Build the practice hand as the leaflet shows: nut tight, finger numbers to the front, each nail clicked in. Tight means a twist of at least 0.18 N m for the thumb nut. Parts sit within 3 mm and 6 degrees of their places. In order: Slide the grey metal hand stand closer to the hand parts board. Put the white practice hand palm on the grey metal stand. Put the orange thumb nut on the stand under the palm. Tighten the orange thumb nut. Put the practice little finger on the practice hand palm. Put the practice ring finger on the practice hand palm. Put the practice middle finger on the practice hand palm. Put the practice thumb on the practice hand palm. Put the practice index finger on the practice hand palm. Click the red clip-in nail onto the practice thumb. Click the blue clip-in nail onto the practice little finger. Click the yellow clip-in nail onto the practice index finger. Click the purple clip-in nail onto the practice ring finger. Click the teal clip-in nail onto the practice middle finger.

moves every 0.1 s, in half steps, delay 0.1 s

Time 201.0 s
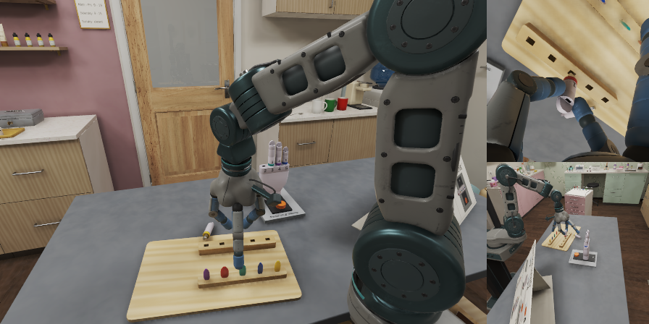C524 R495594371499598518400500494016t500483657i608500651m500518658r393500651e544494320

R501504514480492502500t500503498i502500499r496500497
R498506511482498500500r496500497
hold
Rt500502499i501500499r500500499
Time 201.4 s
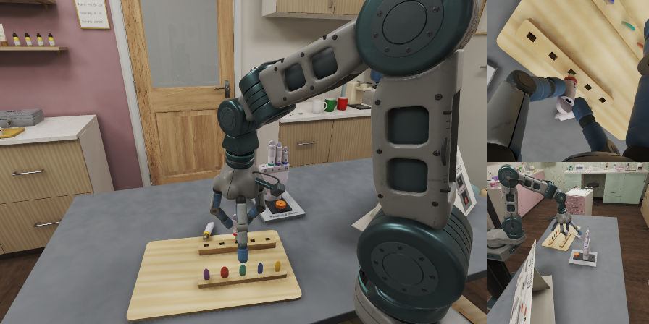C524 R495595373496600506401496487016t500483657i610500649m500518657r388500648e544495325

Ri502500498r501500500
Rr502500501
Ri499500500
R500502500500504498500
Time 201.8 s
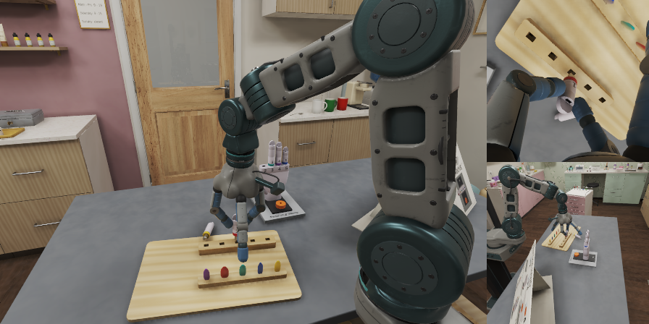C524 R495595373495600505401496487016t500483657i612500648m500518657r389500648e544495326

R500506498499508496500
R500508498
R500508498
R500506498
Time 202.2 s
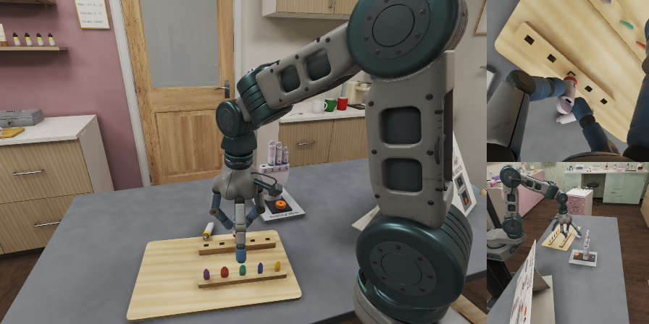C524 R495596373497600505400498491016t500483657i610500649m500518657r389500648e542496326

R500506498
R501504496498500500500
R503502493496500501500
R503500493494498501500
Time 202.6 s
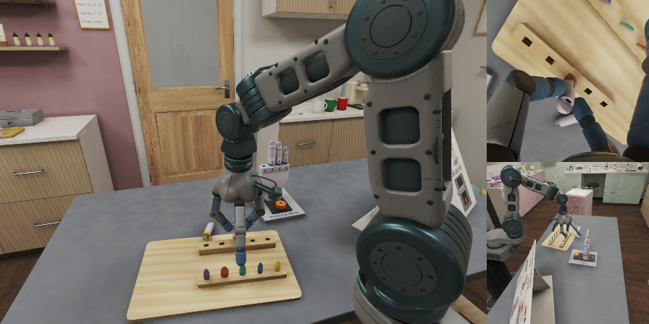C524 R495597373497600504400497491016t500483657i610500649m500518657r389500648e542496326

R501502494492498500500
R501504496492500500500
R502506498494500501500
R500506500494500501500
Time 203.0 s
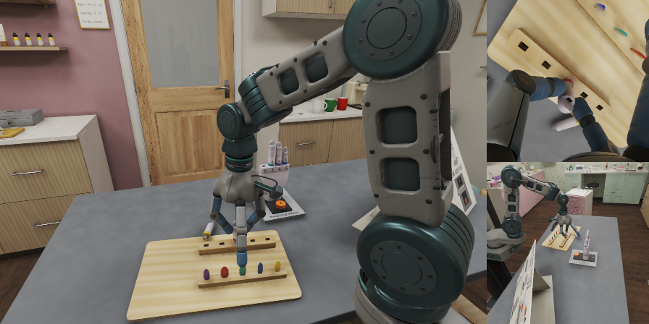C524 R496598371497600499401497490016t500483657i610500649m500518657r389500648e542496328

R500506500
hold
hold
hold
